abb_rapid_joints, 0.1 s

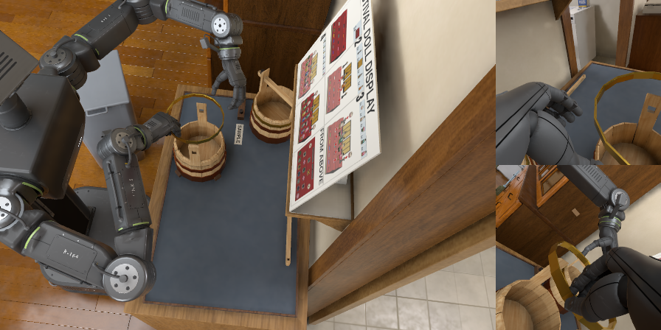R joints 86 24 -74 136 47 -70 51, 371 96 266, 31 26 -91, 43 82 38, 0, tips 14 35 104, 18 47 105, 4 44 106, -11 42 101, -23 41 92. L joints 96 64 -85 92 128 -69 -3, 503 223 264, -36 -40 -84, -77 64 3, 57, tips 12 -5 104, 18 -74 105, 4 -74 105, -11 -74 102, -23 -74 92. Torso joints 618. Base. Camera 571 -463 1183, 2 46 -89, 99 8 6
T_ROB_R: MoveAbsJ [85.6,24.2,-73.5,135.6,46.9,-70.0,51.1], vmax, fine, tool0;
T_ROB_R: g_MoveTo 0.0;
T_ROB_R: Set_thumb [13.7,35.2,104.3];
T_ROB_R: Set_index [18.1,47.1,105.5];
T_ROB_R: Set_middle [3.7,44.2,105.9];
T_ROB_R: Set_ring [-10.5,42.0,101.4];
T_ROB_R: Set_little [-23.0,41.1,92.0];
T_ROB_L: MoveAbsJ [95.7,64.2,-84.6,92.2,127.9,-68.8,-3.1], vmax, fine, tool0;
T_ROB_L: g_MoveTo 56.5;
T_ROB_L: Set_thumb [12.3,-4.6,104.3];
T_ROB_L: Set_index [18.1,-73.5,105.0];
T_ROB_L: Set_middle [3.7,-74.0,105.1];
T_ROB_L: Set_ring [-10.8,-74.0,102.2];
T_ROB_L: Set_little [-22.7,-74.3,91.9];
Set_torso [617.8];
Set_base [0.0,0.0,0.0];

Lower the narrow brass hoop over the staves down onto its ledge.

T_ROB_R: MoveAbsJ [85.6,24.2,-73.5,135.6,46.8,-70.0,51.1], vmax, fine, tool0;
T_ROB_R: Set_thumb [12.1,50.4,98.2];
T_ROB_R: Set_index [17.0,35.6,100.7];
T_ROB_R: Set_middle [3.7,38.4,102.9];
T_ROB_R: Set_ring [-10.2,40.1,100.5];
T_ROB_R: Set_little [-23.6,41.2,91.9];
T_ROB_L: MoveAbsJ [95.7,65.6,-84.4,96.0,127.4,-67.0,-0.7], vmax, fine, tool0;
T_ROB_L: g_MoveTo 56.7;
T_ROB_L: Set_thumb [12.3,-4.5,104.2];
T_ROB_L: Set_index [18.1,-73.7,105.0];
T_ROB_L: Set_middle [3.7,-74.1,105.1];
T_ROB_L: Set_ring [-10.7,-74.8,102.1];
T_ROB_L: Set_little [-22.9,-75.9,91.9];
Set_base [-0.2,0.1,0.0];
